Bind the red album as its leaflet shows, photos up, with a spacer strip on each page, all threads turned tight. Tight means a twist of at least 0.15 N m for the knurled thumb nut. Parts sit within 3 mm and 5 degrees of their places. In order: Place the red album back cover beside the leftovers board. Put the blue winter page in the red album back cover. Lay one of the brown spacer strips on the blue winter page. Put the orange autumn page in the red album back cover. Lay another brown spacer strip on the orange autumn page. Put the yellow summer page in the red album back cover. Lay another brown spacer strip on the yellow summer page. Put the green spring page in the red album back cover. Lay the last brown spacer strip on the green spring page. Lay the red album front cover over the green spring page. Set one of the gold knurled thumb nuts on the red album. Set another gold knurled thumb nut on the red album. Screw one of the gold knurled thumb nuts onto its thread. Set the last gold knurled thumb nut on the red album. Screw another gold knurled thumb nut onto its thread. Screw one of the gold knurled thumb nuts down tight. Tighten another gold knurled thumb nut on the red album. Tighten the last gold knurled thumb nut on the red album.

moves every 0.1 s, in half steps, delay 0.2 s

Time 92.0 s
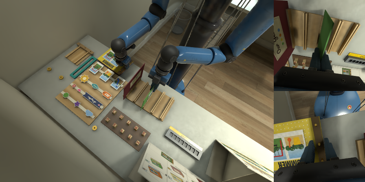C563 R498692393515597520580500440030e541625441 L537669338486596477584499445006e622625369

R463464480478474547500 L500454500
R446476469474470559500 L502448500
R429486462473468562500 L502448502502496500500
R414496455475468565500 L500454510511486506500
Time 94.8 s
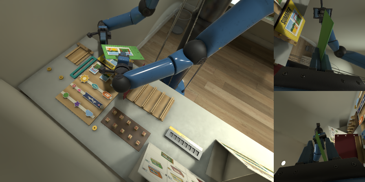C563 R467649396514472405499596472036e526623446 L494642373498532595510406532006e569605348

L498500500
L500500500500500500500
hold
R501496494
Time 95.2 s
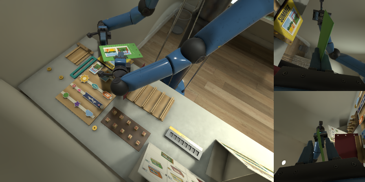C563 R467650396515472405499596472036e525623446 L492642373497527596502404527006e565601346

R502488476498500502500
R505480460498498502500
R508482455
R507486461500500500464
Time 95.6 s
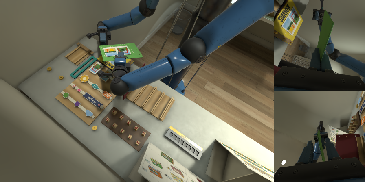C563 R467648393516471405499596471036e526623445 L492642373497527596502404527006e564601346

R504492478
hold
hold
hold
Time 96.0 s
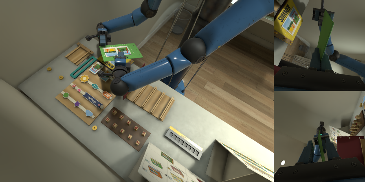C563 R468645386516471406499596471029e529623443 L492642373497527596502404527006e564601346

hold
R502500500
hold
L500500500500500500530
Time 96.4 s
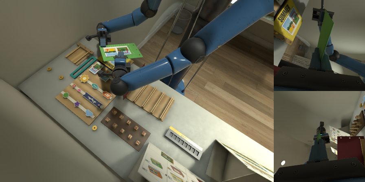C563 R468645386516471406499596471001e529623443 L492642373497527596502404527006e564601346

hold
hold
hold
hold
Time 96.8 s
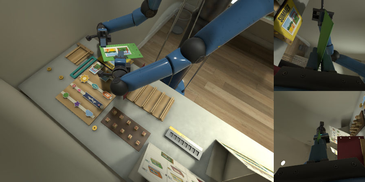C563 R469646386516471406499596471001e529623443 L492642373497527596502404527023e564600346

hold
L502496490
L501488458
L502480429
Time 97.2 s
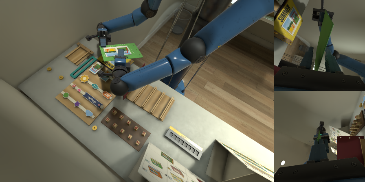C563 R469646386516472406499596471001e529623443 L492642373497527596502404527036e564600346

L502478425
R499506506500504500500 L504490442495504503540
R497524530502516498500 L507516485484510512540
R498546561507532497500 L510542526470518521540
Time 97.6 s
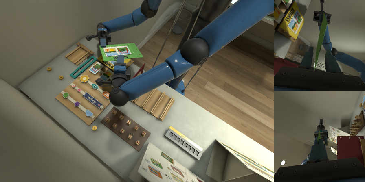C563 R468646387515472405498596471001e529623444 L493638358498528596503404528036e560593337

R500566585511548496500 L516566551455526529540
R501580602513558494500 L519576558445532536540
R500582609515560494500 L521580558443534539533
R498580611517560493500 L517580554444532541500
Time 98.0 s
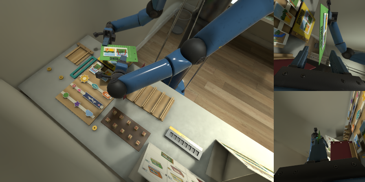C563 R468660404482479404493598480001e540625445 L496651367506557582529421553076e565602347

R496578611517562493500 L516578551444532541500
R497576601517560493500 L516574549445532540500
R498568573516550490500 L518570550445532540500
R499554542511536492500 L517562545449530536500
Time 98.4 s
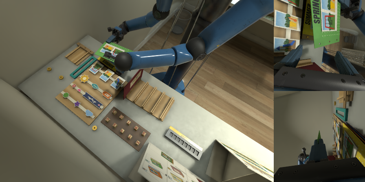C563 R467675425445490417491599494001e546625442 L499666377501584554560456567094e575611359

R499528516507518495500 L513544535461522530500
R499508504 L509528522474514520500
L503514509488506510500
L500506502498502502500
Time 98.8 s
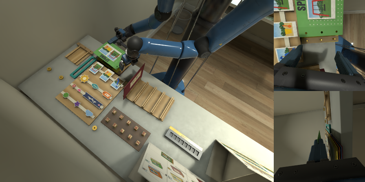C563 R467684433428499430496600503001e549624439 L502679386485596522580498561094e590619370

hold
L500500500500500500500
R504498499
R514500488
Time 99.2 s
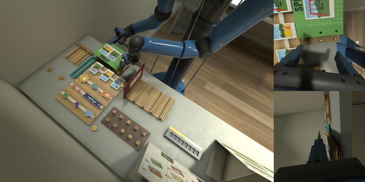C563 R467684433428499430496600503001e549624439 L502679386485597521580500560094e591619371

R524504480
R524506480
R514506486
R507506493
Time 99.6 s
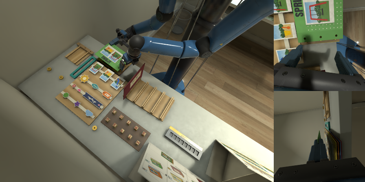C563 R471685430428499430496600503001e551624437 L502679386484597521580500560094e591619371

R502508498
hold
hold
hold
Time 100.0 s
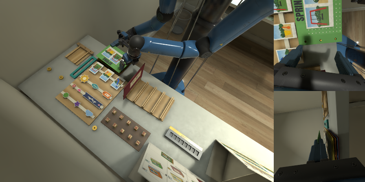C563 R472687429428499430496600503001e551624437 L502679386484597521580500560094e591619371

R502502500
R504504501
R502506500
R500508500
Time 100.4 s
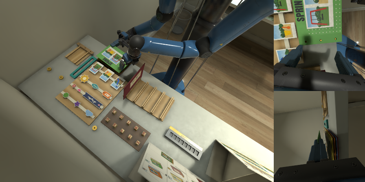C563 R472687429428499430496600503001e551624437 L502679386484597521580500560094e591619371

R500512500
R500514500500500502500
R502506500503500505500
R500498500507500505500
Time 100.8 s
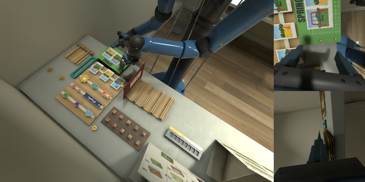C563 R472690429428499430495600503001e548624440 L502679386484597521580500560094e591619371

hold
R500498498502500502500
hold
hold
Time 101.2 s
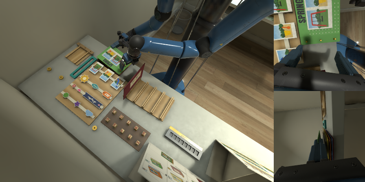C563 R472690429428499430492600506001e548624439 L502679386484597521580500560094e591619371

R500500500500500500511
hold
hold
hold
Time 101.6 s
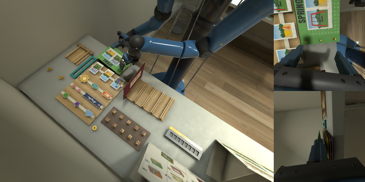C563 R472690429428499430492600506002e548624440 L502679386484597521580500560094e591619371

R503500505
R515500519
R527498535
R530498539
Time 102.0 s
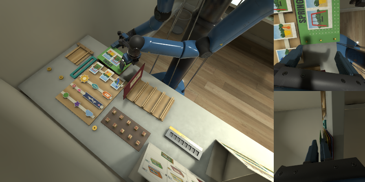C563 R473690430428499430492600506012e548624440 L502679386484597521580500560094e591619371

R527500535
R517500519
hold
hold
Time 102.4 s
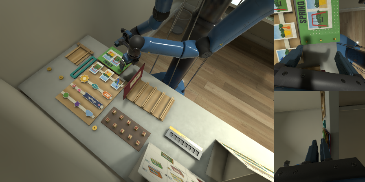C563 R479690438428499430492599506012e546625440 L502679386484597521580500560094e591619371

R500500500
R495500503502500500518 L500496498498502500460
R470496519508506503500 L500478488492514501460
R439490537515514509500 L500454476486530502460
R404486543524524512500 L495430467480546499500
